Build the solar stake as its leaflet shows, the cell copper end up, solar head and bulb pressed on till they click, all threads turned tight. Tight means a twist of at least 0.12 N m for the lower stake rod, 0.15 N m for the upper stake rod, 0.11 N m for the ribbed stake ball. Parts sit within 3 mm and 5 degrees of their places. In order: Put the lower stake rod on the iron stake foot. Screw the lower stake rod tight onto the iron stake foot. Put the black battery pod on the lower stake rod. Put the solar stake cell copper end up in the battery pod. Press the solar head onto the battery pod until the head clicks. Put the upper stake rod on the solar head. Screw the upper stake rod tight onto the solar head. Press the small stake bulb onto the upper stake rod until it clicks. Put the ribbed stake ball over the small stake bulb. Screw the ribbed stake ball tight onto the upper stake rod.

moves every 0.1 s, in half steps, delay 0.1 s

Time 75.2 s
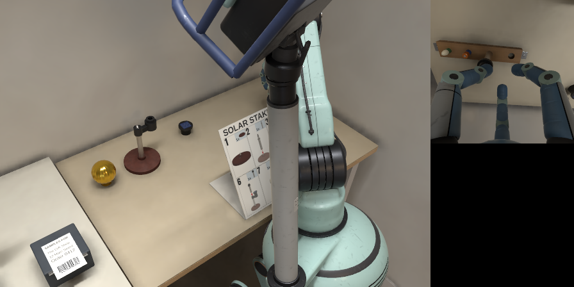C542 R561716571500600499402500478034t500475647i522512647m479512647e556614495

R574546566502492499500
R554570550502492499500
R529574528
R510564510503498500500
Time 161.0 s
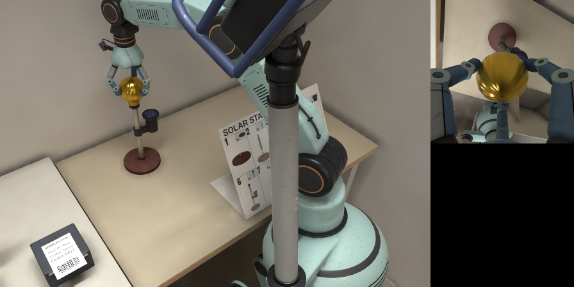C542 R439675507500600500592500538071t500456646i538522646m462522646e511605460

R500500500500610500500t500510498i486492497m514492497
R499500498502572499500t500504499i495497499m505497499
R499500498502528499500t500499500i501501500m499501500
Rt500497500i502502500m497502500
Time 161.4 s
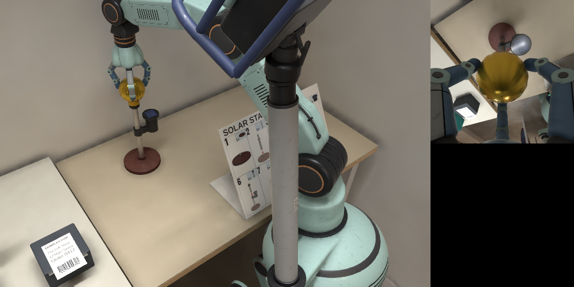C542 R439675507500600500593500463073t500455646i539522646m462522646e511605460

R500500500500492500500t500495500i504503500m496502500
R500500500500450500500t500491500i508505500m491504500
R500500500500406500500t500493500i506503500m493503500
R500500500500386500500t500496500m496502500
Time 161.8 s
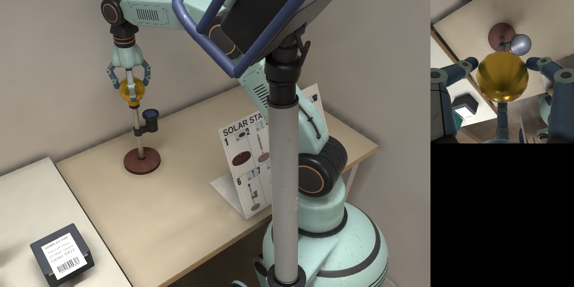C542 R439675507500600500597500477083t500450646i543525647m458524646e511605460

R500500500500382500500
R500500500500382500500
R500500500500380500500
R500500500500380500500
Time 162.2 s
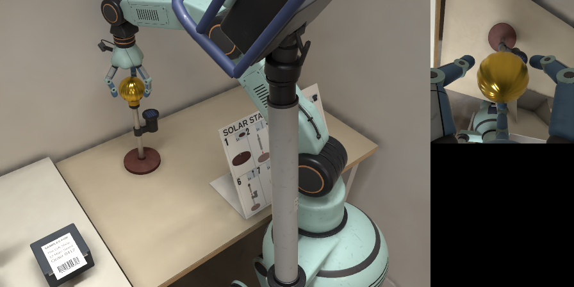C542 R439675507500600501573500569091t500446646i546527647m454526646e511605460

R500500500500380500500
R500500500500380500500
R500500500500380500500
R500500500500382500500
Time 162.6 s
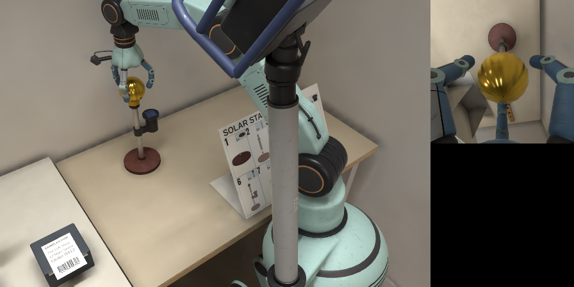C542 R439675507500600500491500600091t500446646i546527647m454526646e511605459

R500500500500380500500
R500500500502380499500
R500500500502380499500
R500500500500380500500
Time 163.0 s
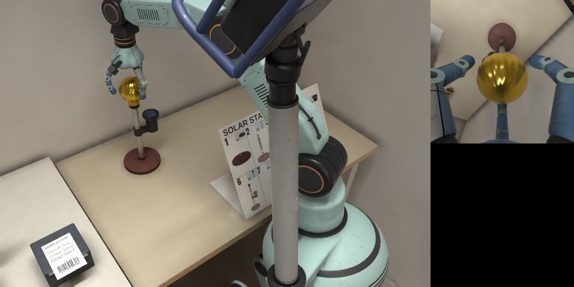C542 R439675507500600501423499564091t500446646i546527647m454526646e511605459

R500500500500380500500
R500500500502380499500
R500500500502380499500
R500500500499382498500
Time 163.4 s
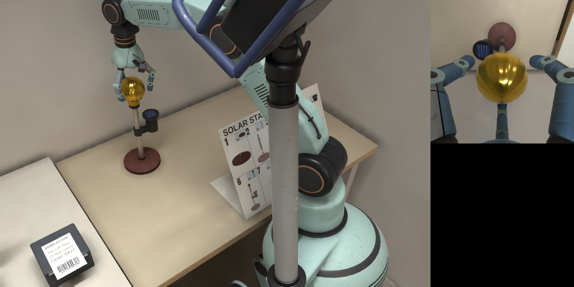C542 R439675507500600501405500468091t500446646i546527647m454526646e511605459

R500500500499382498500
R500500500500380500500
R500500500500382500500
R500500500502380499500
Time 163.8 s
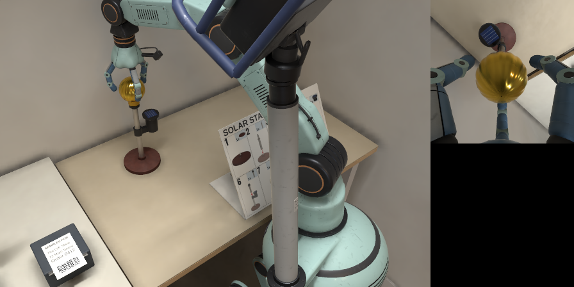C542 R439675507500600500466500406091t500446646i546527647m454526646e511605460

R500500500503382500500
R500500500500380500500
R500500500500390500500t500507500i495497500m506497500
R500500500500432500500t500502500i498499500m502499500
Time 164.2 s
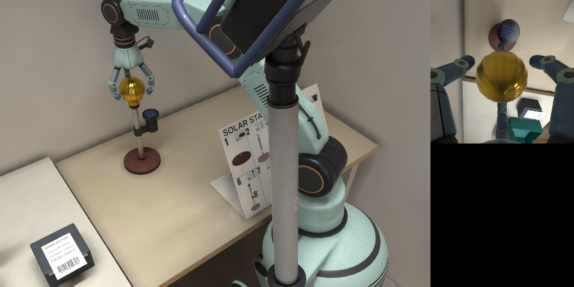C542 R439675507500600500543500410091t500446646i546527647m454526646e511605460

R500500500t500507500i492495500m509495500
R500500500500496500500t500505500i496497500m504497500
Ri496497500m504497500
R500500500500500500500t500500501i499500500m501500500
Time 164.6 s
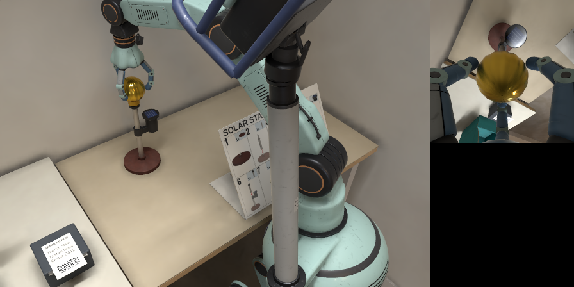C542 R439675507500600500568500427077t500453646i541523647m460523646e511605460

Rt500505500i492496499m508496499
Rt500511498i485492497m515492497
Rt500516497i480488495m520489495
R500500500500506500500
R500502500500542500500
R500504500500582500500
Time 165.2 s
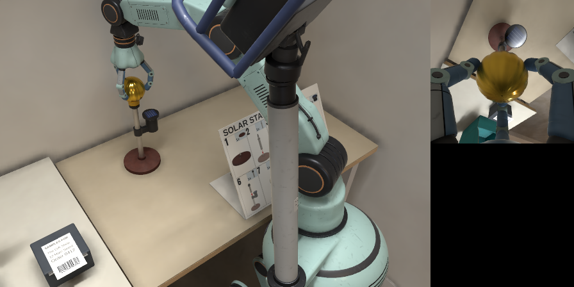C542 R439675507500600500564500423073t500455646i539522646m463522646e511605460

R500506500500598500500m517489495
R500506500500602500500i481490496m517489496
R500506500500604500500
R500504500498600501500
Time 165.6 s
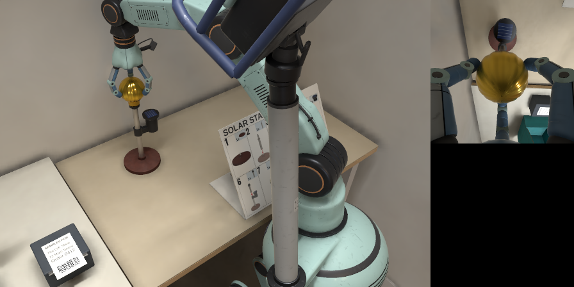C542 R438675507500600501506501400072t500455646i539522646m463522646e511605459

R500504500498580501500
R500506500500558500500
R500506500500546500500
R500504500500546500500
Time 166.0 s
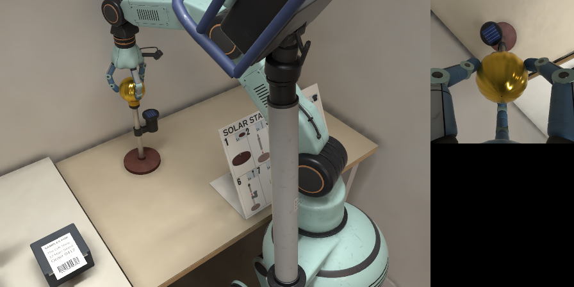C542 R438675507500600501444501417073t500455646i538522646m462522646e511605459

R500504500499546498500
R502506499497546500500
R502506499498546501500
R502506499500546500500
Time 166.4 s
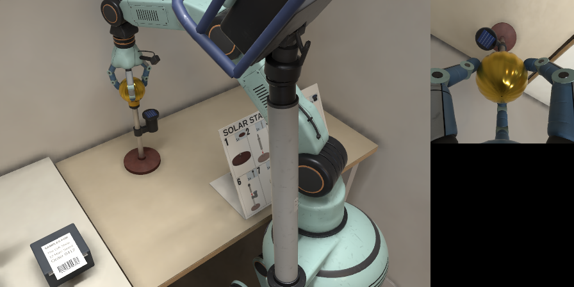C542 R439675507500600500419500441073t500455646i538522646m462522646e511605460

R500506500500546500500
R500504500500544500500
R502504499500546500500
R502506499500546500500
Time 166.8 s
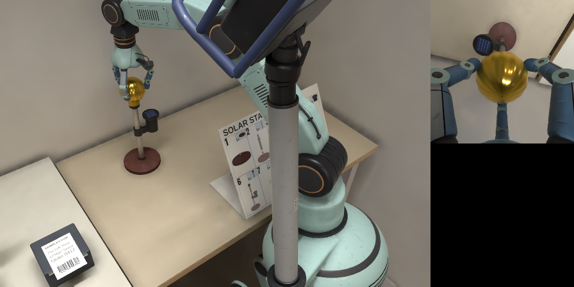C542 R439675507500600501404500472072t500455646i538522646m462522646e511605459

R500506500500546500500i483489496m519489495
R500504500498546501500
R500504497498546501500
R500506497500546500500
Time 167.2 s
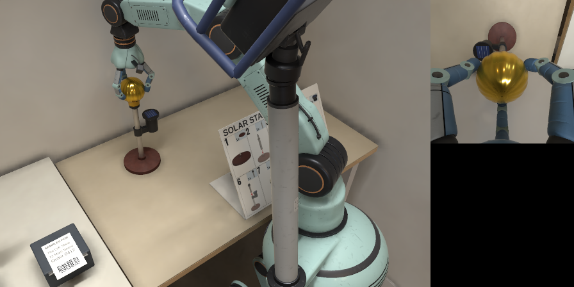C542 R439675507499600501400499506072t500455646i538522646m462522646e511605460

R499506498499544498500
R500504500499546498500
R502504499500546500500
R500506497500544500500
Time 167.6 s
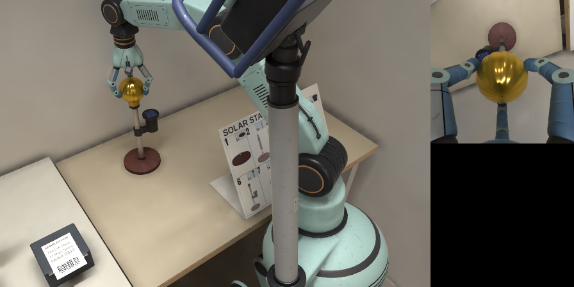C542 R439675507500600501408500540072t500455646i538522646m462522646e511605460

R500506497500544500500
R499506498500546500500
R499504498498546501500
R500504497498546501500
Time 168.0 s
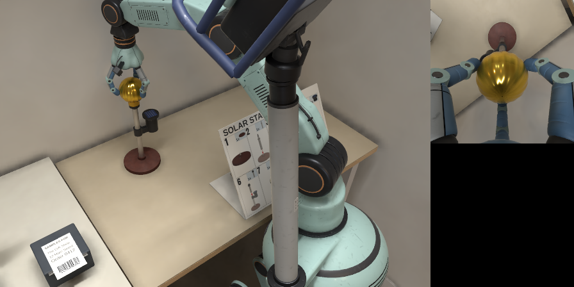C542 R439675507500600501424500565072t500455646i538522646m462522646e511605460

R500506497500546500500
R499506498500546500500
R499506498500544500500
R499504498500544500500
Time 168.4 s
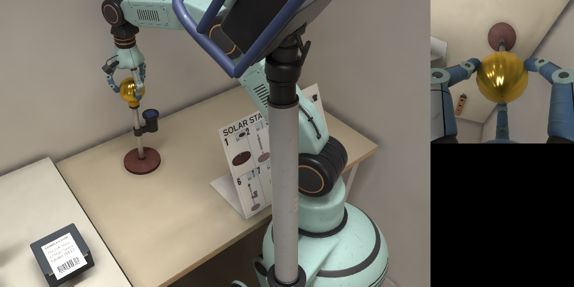C542 R439675507500600501455499589072t500455646i538522646m462522646e511605460

R499504498500546500500
R499506498500546500500
R499506498500546500500
R499504498500544500500
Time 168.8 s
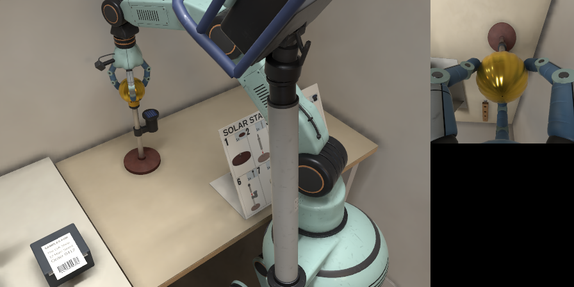C542 R439675507500600501488499599072t500455646i538522646m462522646e511605460

R499506498498546501500
R499506498498546501500
R499504498500546500500
R499506498500546500500
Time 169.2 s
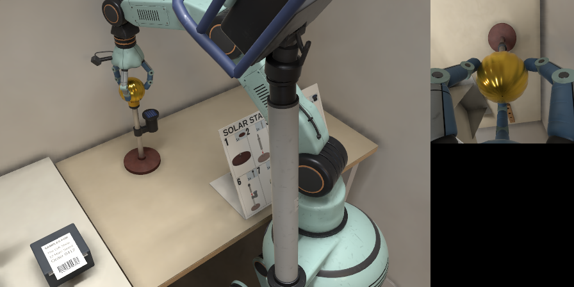C542 R439675507500600500518500598072t500455646i539522646m463522646e511605460

R499506498500544500500
R499504498500544500500
R499506498500546500500
R499506498500546500500m517488495
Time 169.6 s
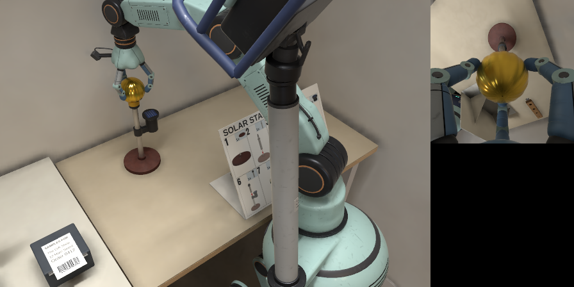C542 R439675507500600500550500587072t500455646i539522646m463522646e511605460

R499504498500546500500
R497504500500546500500
R499506498500544500500
R499506498500546500500
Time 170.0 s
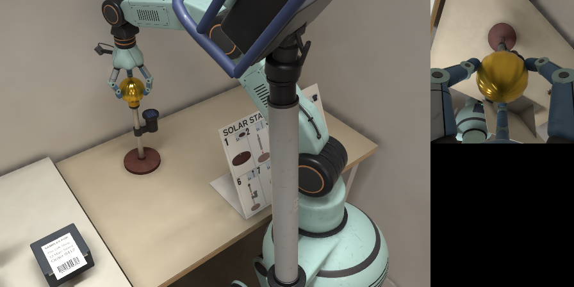C542 R439675507500600501577500564072t500455646i539522646m463522646e511605460

R500504500500546500500
R498504501500546500500
R499506498500546500500
R499506498500544500500
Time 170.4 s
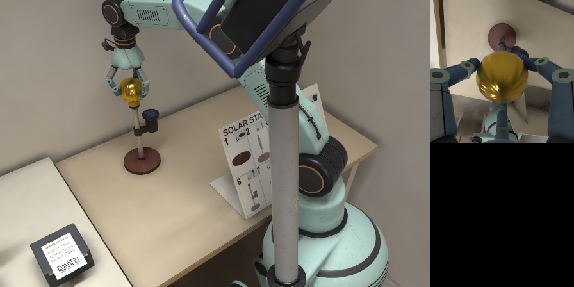C542 R439675507500600501594500534072t500455646i539522646m463522646e511605460

R500506500500544500500
R498506501500546500500
R498506501500546500500
R500506500500544500500
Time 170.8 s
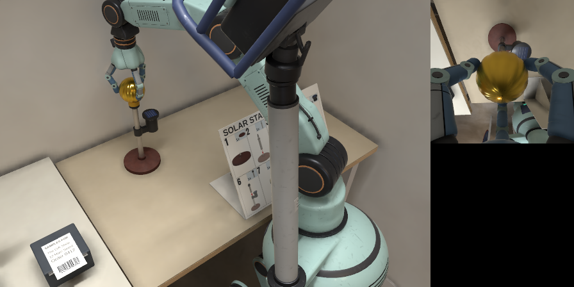C542 R439675507500600501600500496072t500455646i539522646m463522646e511605459

R500506500500546500500
R500504500499544498500
R500504500499528498500
hold
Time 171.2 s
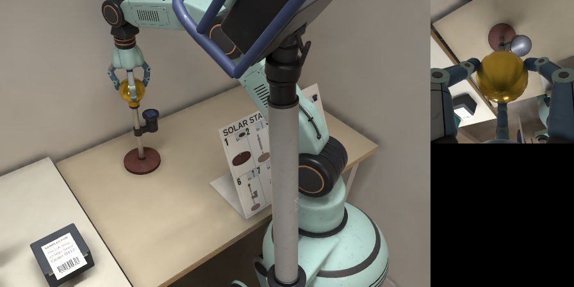C542 R439675507500600501594500465072t500455646i539522646m463522646e511605460

hold
R500500500500500500500i481490496m516488496
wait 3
R498504501t500512498i484492497m514489497
R498506501498502501500t500505499i493496499m506495499
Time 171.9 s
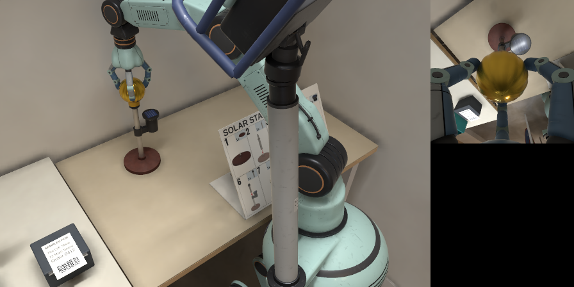C542 R439675507500600501593500464072t500455646i539522646m463522646e511605460

Rt500499500i501500500m499500500
R500504500500494500500t500497500i502501500m498501500
R498504501500452500500t500496500i504502500m496502500
R498504501500408500500t500492500i507504500m492505500
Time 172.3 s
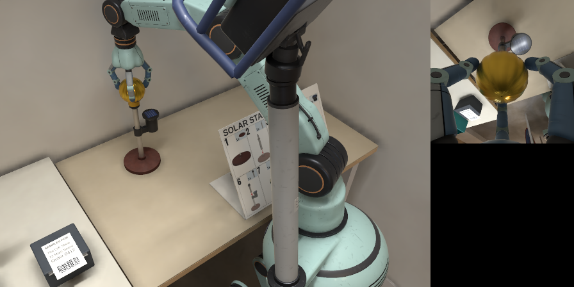C542 R439676507500600500594500465076t500453646i540523646m461522646e511605460

R500502500500388500500t500494500i507504500
R500500500500386500500t500497500i504503500m495503500
R500500500500382500500i501501500
R500500500500384500500
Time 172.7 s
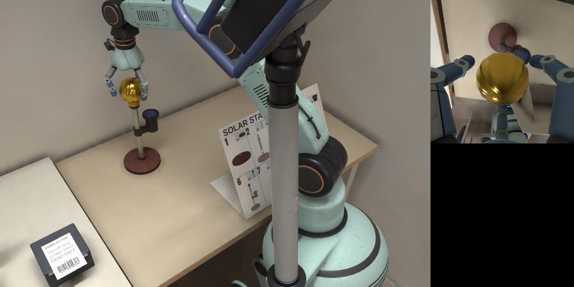C542 R438676507500600500587500550092t500446646i547527646m454527646e511605460

R500500500501386502500
R500500500501384502500
R500500500500382500500
R500500500500386500500
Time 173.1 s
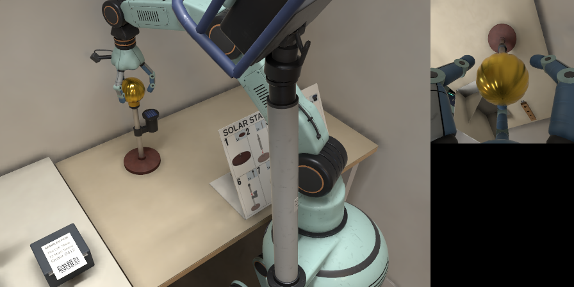C542 R438676507500600500518500598092t500446646i547527646m453527646e511605460

R500500500500384500500
R500500500500382500500
R500500500500382500500
R500500500500386500500
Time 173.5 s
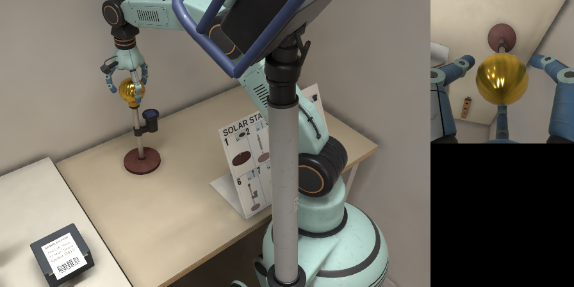C542 R438676507500600500445500583092t500446646i547527646m453527646e511605460

R500500500500386500500
R500500500501384502500
R500500500501382502500
R500500500502386499500
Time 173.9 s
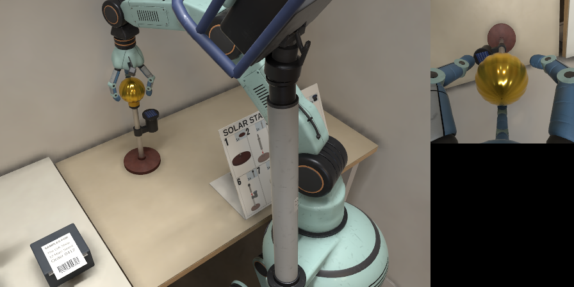C542 R438676507499600500400499501092t500446646i547527646m453527646e511605460

R500500500502384499500
R500500500500390500500t500506500i495497500m506497500
R500500500500430500500t500501500i498499500m502499500
R500500500500474500500t500505500i493496500m507496500
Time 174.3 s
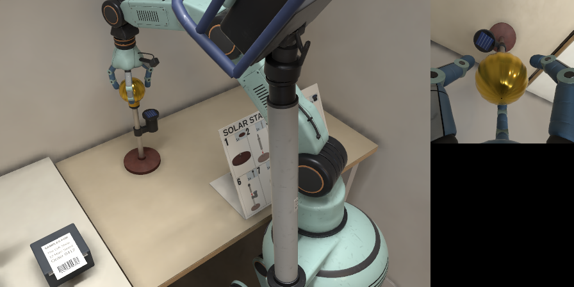C542 R439676507500600500430500428087t500449646i545526646m456526646e511605460

Rt500505500i496498500m504497500
Rt500505500i495498500m504497500
Rt500505500i496498500m504497500
Rt500500501i496498500m504498500
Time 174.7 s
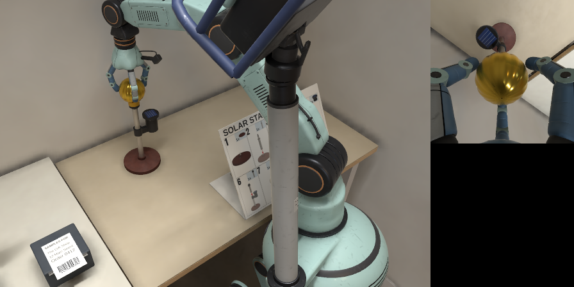C542 R439676507500600500434500425077t500453647i540523647m460523646e511605460

Rt500504500i495497500m505497500
Rt500510498i489494498m511494498
Rt500515497i483490496m517490496
R500502500t500515497i482490495m519489495
R500504500
R500506500
hold
R500506500
R500506500500502500500
R500506500500512500500
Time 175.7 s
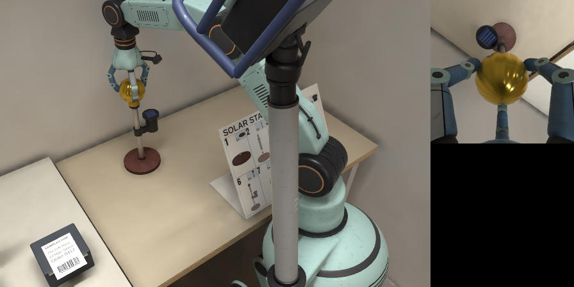C542 R439676507500600500434500425072t500455646i538522646m462522646e511605460

R500506500500522500500
R500506500500520500500
R500504500500514500500
R500506500499512498500m517488496
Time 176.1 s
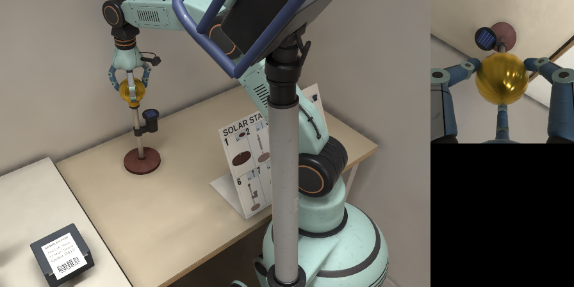C542 R439676507499600500426500433072t500455646i538522646m462522646e511605460

R500506500499510498500
R500504500500510500500
R500506500500512500500
R500500500500496500500
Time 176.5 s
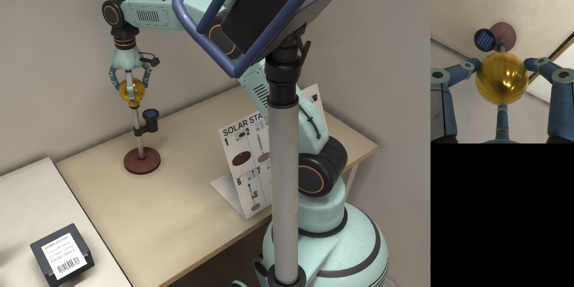C542 R438676507500600500421500439072t500455646i538522646m462522646e511605460

hold
hold
hold
hold
R500502500500502500500
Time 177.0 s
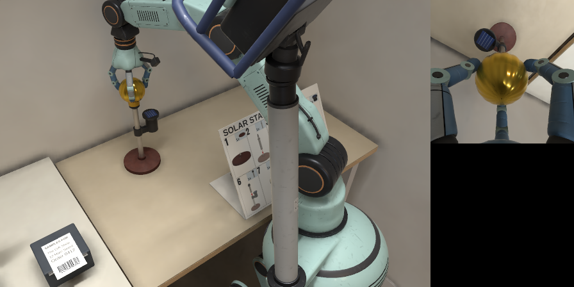C542 R439676507500600500423500437072t500455646i537523646m461521646e511605460

R500504500500508500500
R500506500499510498500
R500506500499510498500
R498504501500512500500
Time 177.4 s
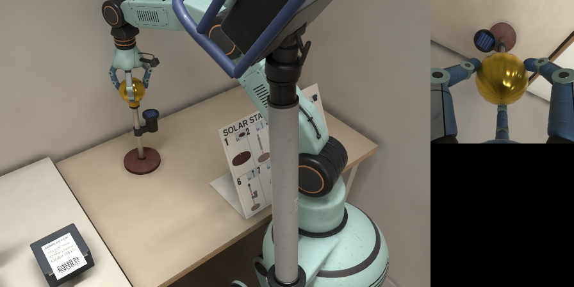C542 R439676507500600500419500441072t500455646i538522646m462522646e511605460

R500504500500514500500
R500506500500512500500
R500506500500508500500
R500504500499506498500
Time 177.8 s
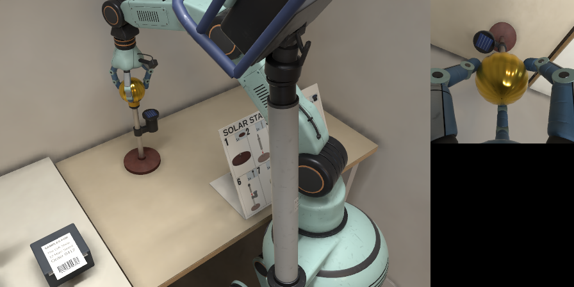C542 R438676507500600500415500448072t500455646i538522646m462522646e511605460

R500506500499506498500
hold
R500504500500504500500
hold
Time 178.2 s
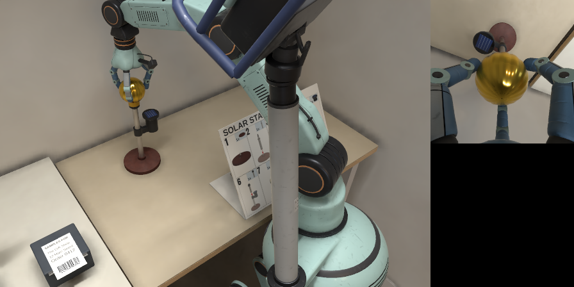C542 R438676507500600500414500449072t500455646i538522646m462522646e511605460

R500506500500504500500i482491496m516487495
hold
hold
R500502500500500500500t500508499i490495499m509493499
Rt500501500i499499500m501499500
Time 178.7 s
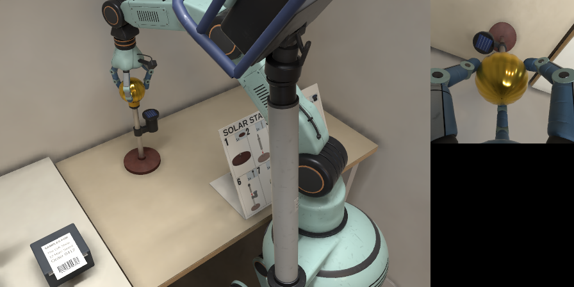C542 R438676507500600500413500451072t500455646i538522646m462522646e511605460

R500504500499502498500t500498500i502501500m498501500
Rt500496500i503502500m497502500
Rt500491500i508505500m492505500
R500502500t500485500i513508500m486508500
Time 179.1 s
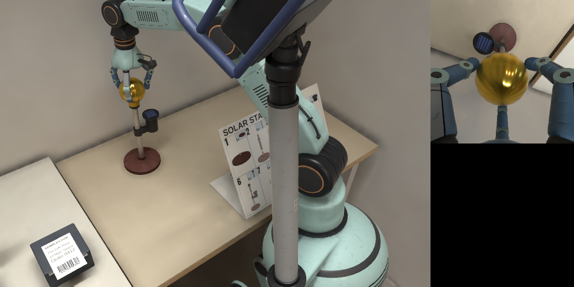C542 R438677507500600500413500451079t500452647i541523646m460524646e511606460

Rt500489500i510506500m489506500
Rt500495500m494503500
hold
hold
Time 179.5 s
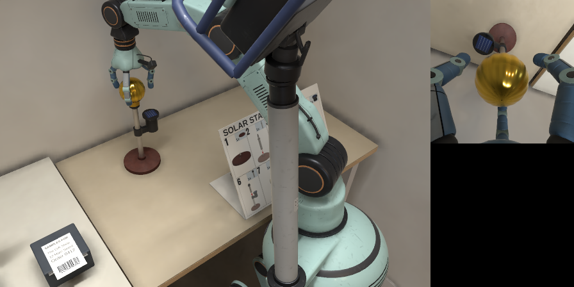C542 R438677507500600500413500451104t500440647i552530646m448530647e511606460

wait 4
R500488500
R500464500
R501436502498500501500
R502412503
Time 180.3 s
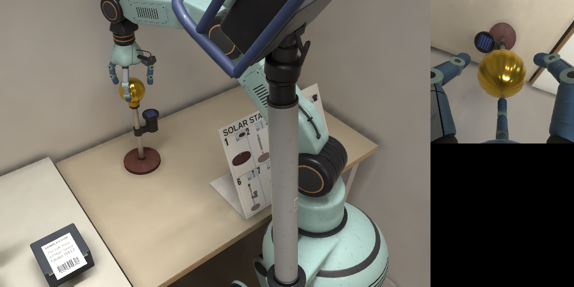C542 R438671507500600500413500451104t500440647i552530646m448530647e511605460

R517406515
R549424538
R574448556
R581468559
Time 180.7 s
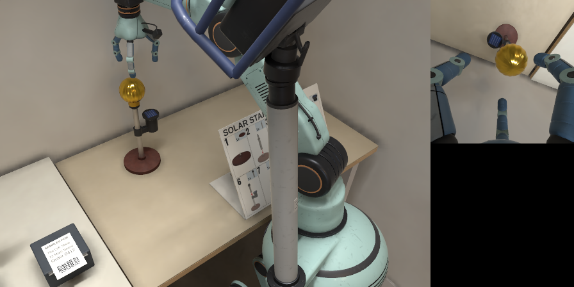C542 R448653514499600499413499451104t500440647i552530646m448530647e515603462

R573480552
R555488541
R536492527
hold
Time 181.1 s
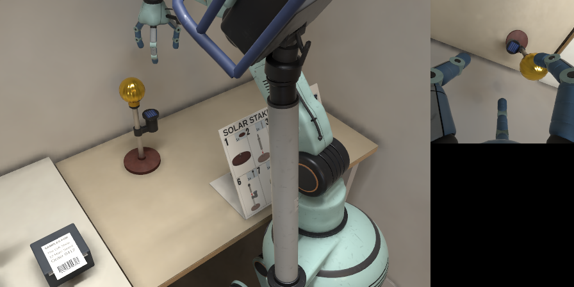C542 R460650523499600499413499451104t500440647i552530646m448530647e521601463

hold
hold
hold
R501500502
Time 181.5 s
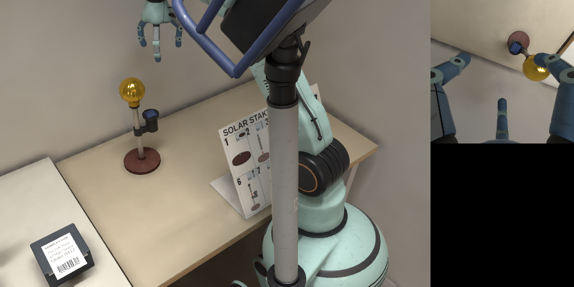C542 R461649523500600499413499451104t500440647i552530646m448530647e522600464

hold
hold
hold
hold
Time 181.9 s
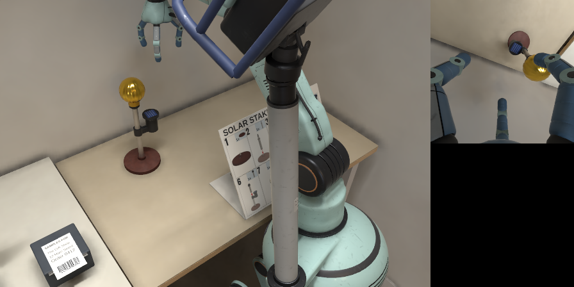C542 R461649524500600499413499451104t500440647i552530646m448530647e522600464

hold
hold
hold
hold
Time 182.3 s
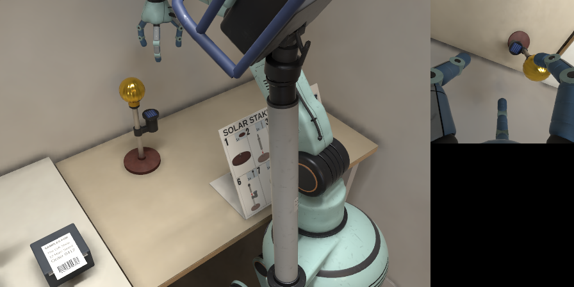C542 R461649524500600499413499451104t500440647i552530646m448530647e522600464

done
